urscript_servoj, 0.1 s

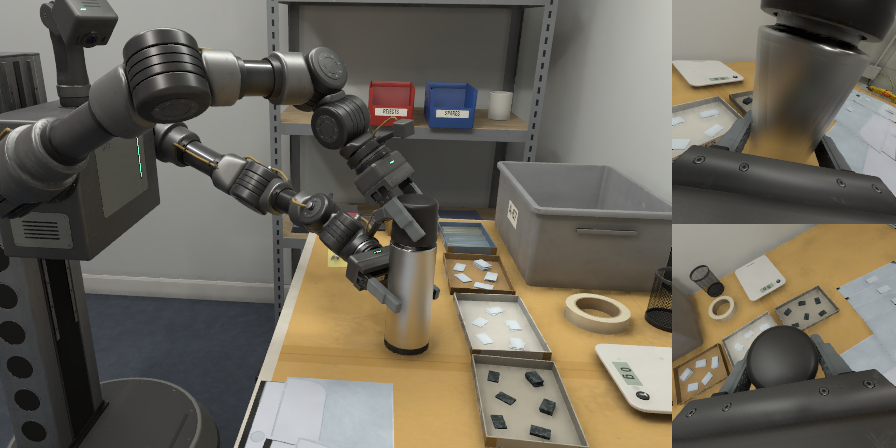R joints 123 19 -120 75 -68 -9 -15, 749 -273 977, 66 -25 -71, -35 -94 0, 73. L joints 69 -20 -60 34 -13 -8 -131, 742 -277 847, 62 -76 -21, -78 -63 0, 74. Torso joints 531. Camera 671 -1084 1275, -7 93 -35, 100 8 2
servoj([2.1390, 0.3303, -2.0923, 1.3159, -1.1857, -0.1584, -0.2698]) # right
rq_move(87) # right
servoj([1.2095, -0.3566, -1.0402, 0.5941, -0.2271, -0.1332, -2.2884]) # left
rq_move(83) # left
set_torso([0.531])

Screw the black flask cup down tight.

servoj([2.0898, 0.1560, -2.1200, 1.0700, -1.3798, -0.1171, -0.0684]) # right
rq_move(122) # right
servoj([1.2134, -0.3653, -1.0399, 0.5755, -0.2225, -0.1275, -2.2885]) # left
rq_move(122) # left
